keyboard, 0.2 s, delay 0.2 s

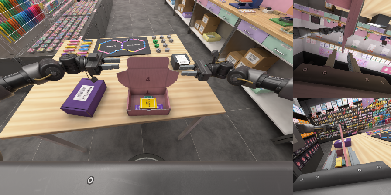R 185 351 426, -100 0 -3, -3 1 100, 36. L -138 299 413, 100 0 3, -3 3 100, 34. Base. Head 0 54. Camera 551, 0 81 59, 100 0 0

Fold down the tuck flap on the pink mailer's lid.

R> a22 L> d22 w1
